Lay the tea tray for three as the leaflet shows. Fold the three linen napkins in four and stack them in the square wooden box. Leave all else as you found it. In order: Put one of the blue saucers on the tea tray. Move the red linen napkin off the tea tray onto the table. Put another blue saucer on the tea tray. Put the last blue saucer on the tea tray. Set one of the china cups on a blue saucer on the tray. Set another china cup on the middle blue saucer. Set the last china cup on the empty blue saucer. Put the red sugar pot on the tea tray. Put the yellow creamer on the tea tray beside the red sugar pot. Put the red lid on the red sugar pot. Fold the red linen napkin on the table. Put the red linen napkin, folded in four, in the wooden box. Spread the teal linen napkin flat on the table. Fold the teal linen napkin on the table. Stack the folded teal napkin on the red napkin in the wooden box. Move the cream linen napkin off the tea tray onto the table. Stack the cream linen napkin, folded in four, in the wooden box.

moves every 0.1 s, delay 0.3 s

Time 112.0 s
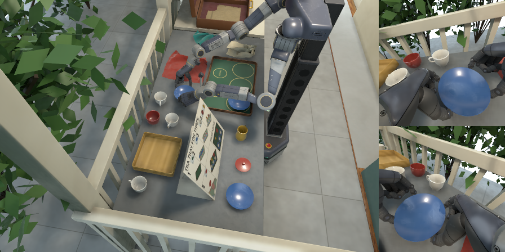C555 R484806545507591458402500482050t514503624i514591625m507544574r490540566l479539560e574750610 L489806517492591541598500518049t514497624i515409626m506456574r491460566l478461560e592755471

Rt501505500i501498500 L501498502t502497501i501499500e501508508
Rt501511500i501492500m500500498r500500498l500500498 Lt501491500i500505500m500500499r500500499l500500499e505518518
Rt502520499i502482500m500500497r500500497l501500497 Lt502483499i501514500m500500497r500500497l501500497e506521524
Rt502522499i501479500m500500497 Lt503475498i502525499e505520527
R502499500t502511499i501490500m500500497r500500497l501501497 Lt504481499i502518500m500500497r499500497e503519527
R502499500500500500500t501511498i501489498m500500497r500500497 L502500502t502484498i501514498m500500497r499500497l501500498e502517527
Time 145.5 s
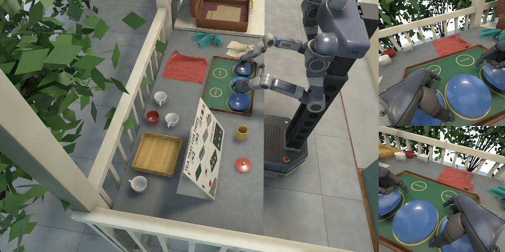C555 R582796572491591459403500522062t515494624i515599625m506544574r490540566l479539560e687774592 L574796534510590542598500479062t515506624i515401625m506456574r491460566l479461559e665773484

hold
L501499500
R501500500
B507497501
B518492502
B531487504
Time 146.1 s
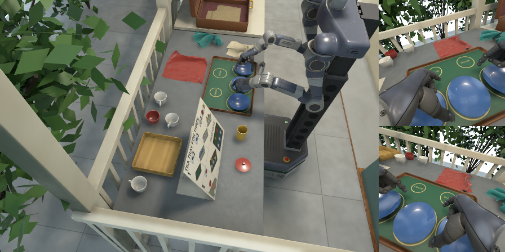C555 R582794572491591459402500522062t515494624i515599625m506544574r490540566l479539560e687774592 L573794533510590542598499478062t515506624i515401625m506456574r491460566l479461559e664773485

L496502503 B541482506
B550479507
B554477507
B555476507
B553477507
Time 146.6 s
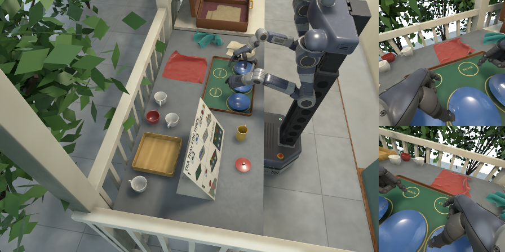C555 R566794582491591459402500521062t515494624i515599625m506544574r490540566l479539560e670774603 L558794543509590542598500480062t515506624i515401625m506456574r491460566l479461559e649774496

B548479506
B539483505
B529487504
B517493502
hold
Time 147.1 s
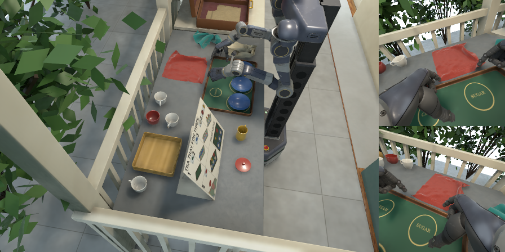C555 R538794598493590458402501518062t515494624i515599625m506544574r490540566l479539560e644774620 L531794558508590542598499483062t515506624i515401625m506456574r491460566l479461559e626773512

hold
hold
hold
hold
hold
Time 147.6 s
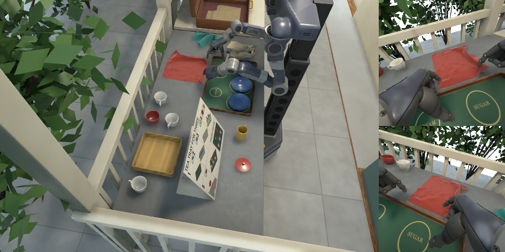C555 R537793598493591458402500518062t515494624i515599625m506544574r490540566l479539560e640774623 L530794559508590542599500483062t515506624i515401625m506456574r491460566l479461559e623773515

hold
hold
R503497505501500500500
R504496512503500500500
R506493522505500499500
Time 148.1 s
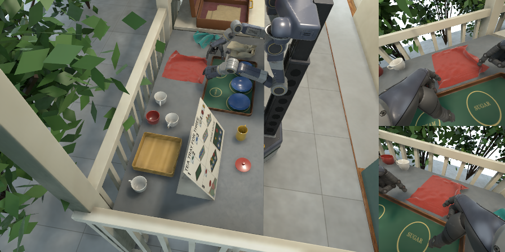C555 R536794599493591458402500518062t515494624i515599625m506544574r490540566l479539560e640774623 L529794559508590542599499483062t515506624i515401625m506456574r491460566l479461559e622773515

R507490530507500499500
R508488535508500499500
R510488537508500499500
R510487537509500498500
R509487537509500498500
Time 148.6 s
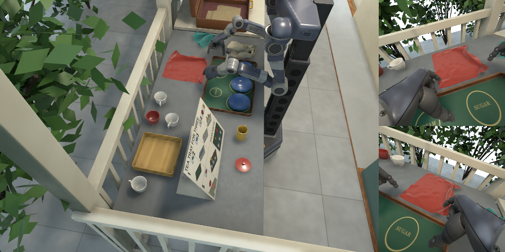C555 R540790612494594468402500518062t515494624i515599625m506544574r490540566l479539560e639774621 L529794559508590542599499483062t515506624i515401625m506456574r491460566l479461559e622773515

R509488538509500498500
R510488538509500499500
R510488537509500499500
R510488537509500498500
R509488536508500498500
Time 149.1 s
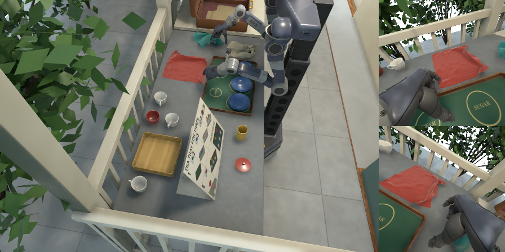C555 R545783634497599484402500518062t515494624i515599625m506544574r490540566l479539560e634775619 L529794559508590542599499483062t515506624i515401625m506456574r491460566l479461559e622773515

R508489532508499499500
R506492524506500499500
R505495515504500499500
R503498507
hold
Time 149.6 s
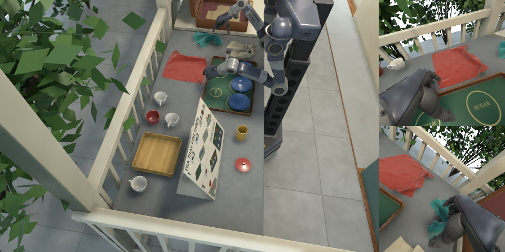C555 R550777653500600498402500518062t515494624i515599625m506544574r490540566l479539560e624777619 L529794559508590542599499483062t515506624i515401625m506456574r491460566l479461559e622773515

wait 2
Li501499500m500500504
Lt500503500i504497500m499495523
Lt500505499i507495499m499472544
Lt500505499i507495499m500448544
Lt501504499m501445526
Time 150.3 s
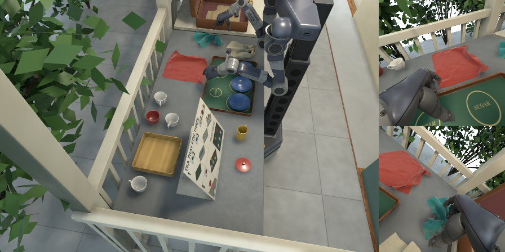C555 R550777654500600500402500517062t515494624i515599625m506544574r490540566l479539560e622777620 L529794559508590542599499483063t515507624i516399625m506457582r491460566l479461559e622773515

Lm502463507
Lm501484500
hold
hold
L500500501m500499500
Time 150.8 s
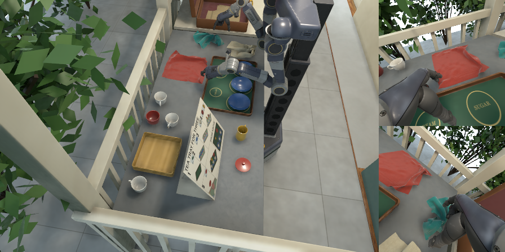C555 R550777654500600500402500517062t515494624i515599625m506544574r490540566l479539560e622777620 L529794559508590542599499483096t515512623i523394624m506396626r491460566l479461559e622773515

L498501504501500499500
L495503508
L492504511501501498500
L488505515501501497500
L485506518501501496500
L483507520501502496500
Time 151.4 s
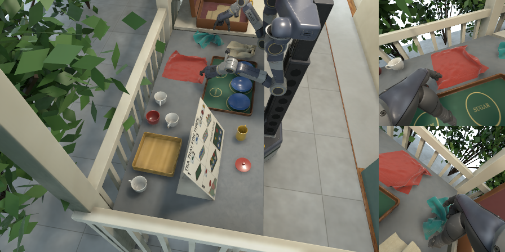C555 R550777654500600500402500517062t515494624i515599625m506544574r490540566l479539560e622777620 L527795562509590543598498483096t516513623i523394624m506394626r491460566l479461559e618775516

L480507521500502496500
L477507521498501496500
L475507519496501496500e458501503
L472507516494501496500e454498500
L468507508491499496500e452494499
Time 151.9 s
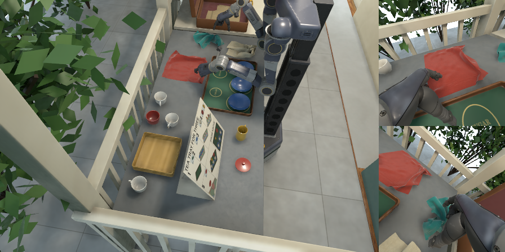C555 R550777654500600500402500517062t515494624i515599625m506544574r490540566l479539560e622777620 L518799573518588543597490480096t516513623i523394624m506394626r491460566l479461559e601777519

L467506505490499497500e451490498
L464505496488497498500e451487496
L461504487485495499500e452483494
L459502479484493500500e453479493
L458498470483492501500e456476491
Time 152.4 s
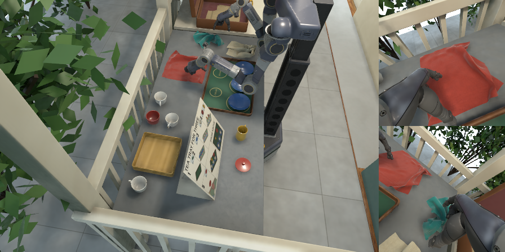C555 R550777654500600500402500517062t515494624i515599625m506544574r490540566l479539560e622777620 L499804578525593527596479484096t516513623i523394624m506394626r491460566l479461559e575773518

L458494462482490502500e459473490
L458491455482489503500e463471489
L460487451483488503500e467471489
L463482448484487504500e471471489
L467479448485487505500e476472489
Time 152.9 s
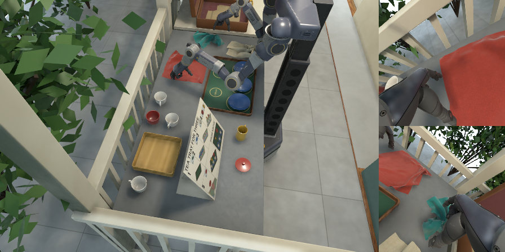C555 R550777654500600500402500517062t515494624i515599625m506544574r490540566l479539560e623777620 L477803562521598501598478505096t516513623i523394624m506394626r491460566l479461559e551760514

L473478451486488505500e480474491
L478478455488489505500e483477492
L482479462490491504500e487480493
L487482470492493503500e490484496
R501499500 L492487478494495503500e493488497
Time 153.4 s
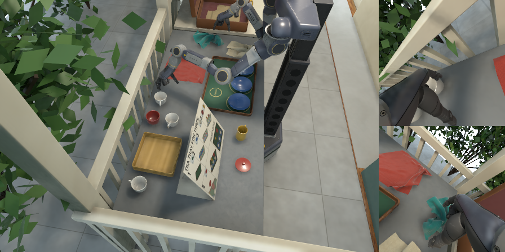C555 R550777654500600500402500517062t515494624i515599625m506544574r490540566l479539560e623777620 L456792532516596477594493534096t516513623i523394624m506394626r491460566l479461559e539745508

L496492488496497502500
L500496496
L501499500
hold
hold
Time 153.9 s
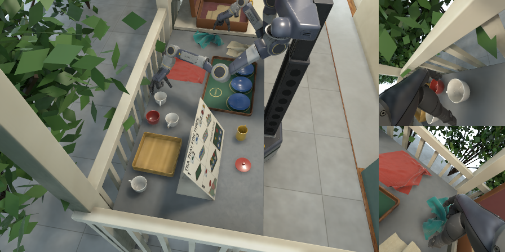C555 R550777654500600500402500517062t515494624i515599625m506544574r490540566l479539560e623777620 L451786521515594469591500543096t516513623i523394624m506394626r491460566l479461559e535740506

hold
hold
L502499500
hold
L502499500
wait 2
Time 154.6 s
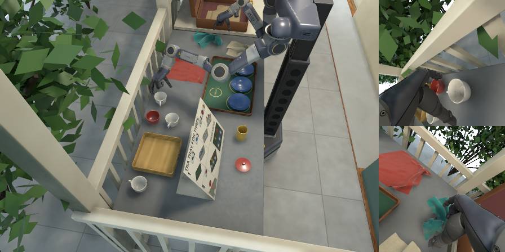C555 R550777654500600500402500517062t515494624i515599625m506544574r490540566l479539560e623777620 L452786521514594469591500542096t516513623i523394624m506394626r491460566l479461559e536740506

L500502500
L499507499
L497512499
L496516499
L496518499
L497518499
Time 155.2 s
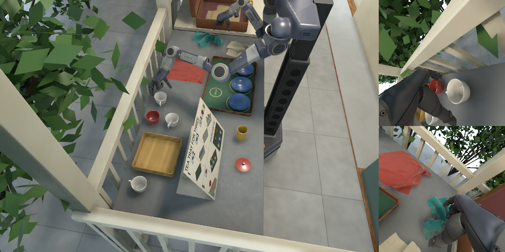C555 R550777654500600500402500517062t515494624i515599625m506544574r490540566l479539560e623777620 L451789521515594469591500542096t516513623i523394624m506394626r491460566l479461559e535740507

L499517499
L501515500
L501513500
L501511499
L501508499
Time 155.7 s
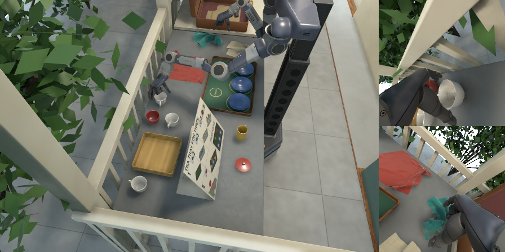C555 R550777654500600500402500517062t515494624i515599625m506544574r490540566l479539560e623777620 L449799521515594469591500542096t516513623i523394624m506394626r491460566l479461559e536741511

L501505500
hold
hold
hold
Lt499492502i500508501m500508500
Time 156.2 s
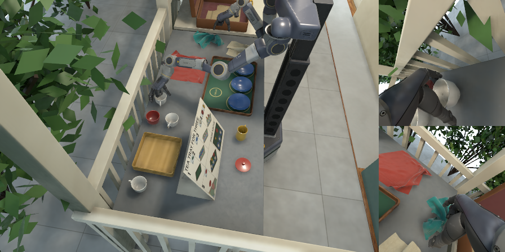C555 R550777654500600500402500517062t515494624i515599625m506544574r490540566l479539560e623777620 L449803521514594469591500542096t516513623i523394624m506394626r491460566l479461559e536742512

Lt499488502i500512501m500512500
Li500512500m500511500
Lt500489500i500511500m500511500
Lt500491499i500511500m500512500
Lt500492499i500505500m500510500
Lt500502500i500499500m500505500
Lt500495500i500501500m500500499r500500499
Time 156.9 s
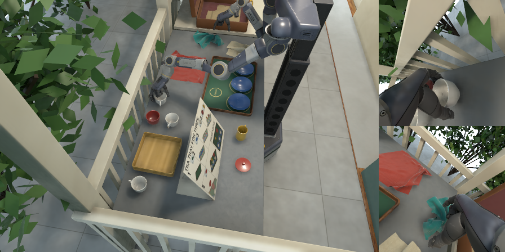C555 R550777654500600500402500517062t515494624i515599625m506544574r490540566l479539560e623777620 L449803521514594469591500542069t515496625i523412625m506411626r491460566l479461559e536742512

Lt500488500i500505500m500503499r500500497l500500498
Lt501480500i500509500m500506499
Lm500509499r500500497l501500497
Lt501482499i499511500m500510499r500500497
Ll501499498
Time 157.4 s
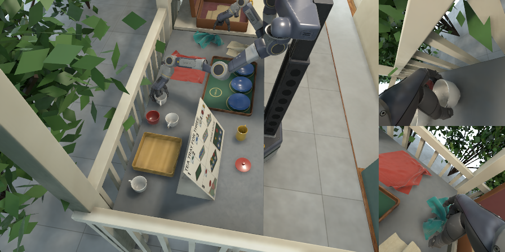C555 R550777654500600500402500517062t515494624i515599625m506544574r490540566l479539560e623777620 L449803521514594469591500542066t515494624i524413625m506413625r491460564l479461558e536742512

Lr499500497l500500498
Ll500500498
L501498500r500500497l500500498
L501496500
L501492500r500499498l500499498
L502489500
L502487500
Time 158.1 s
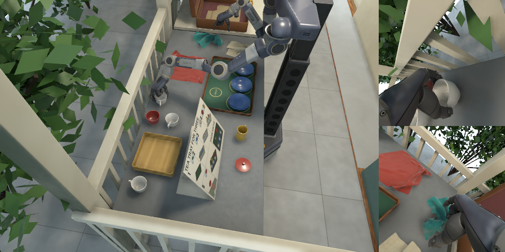C555 R550777654500600500402500517062t515494624i515599625m506544574r490540566l479539560e623777620 L449803521514594469591500542065t515494624i524414626m506414625r490460559l479460554e536742512

L501486500r500499499l500499499
L501488500
L501491500
Lr499499499
L501497500
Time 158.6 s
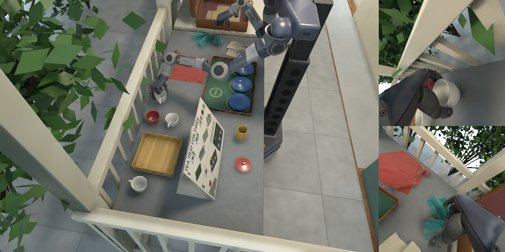C555 R550777654500600500402500517062t515494624i515599625m506544574r490540566l479539560e623777620 L449797521514594469591500542065t515494624i524414626m506414625r490459557l478459552e536741510

hold
hold
hold
L504498502500502500500
L508496504500505500500
L514494506500508500500
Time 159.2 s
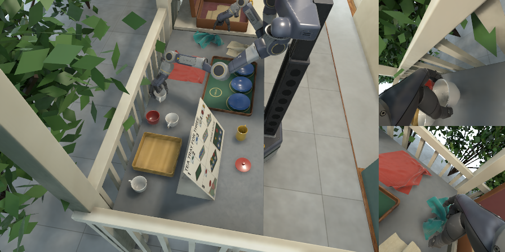C555 R550777654500600500402500517062t515494624i515599625m506544574r490540566l479539560e623777620 L449796521514594469591500542065t515494624i524414626m506414625r490458556l478458551e535741510

L519492508500512500500e513512479
L524491511500515500500
L527490513500517500500
L527490513500518499500
L527491513500518499500
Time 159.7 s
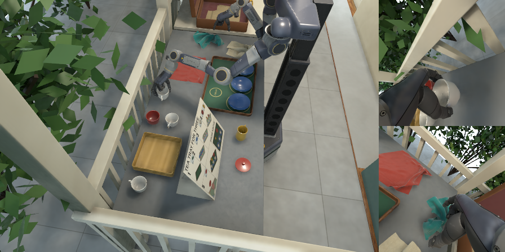C555 R550777654500600500402500517062t515494624i515599625m506544574r490540566l479539560e623777620 L455793524509594467596501528065t515494624i524414626m506414625r490458556l478458551e542747501

L527494514500518500500
L527496514500518500500e519510485
L527497513500517499500
L527499513500517499500
L527499513501518500500
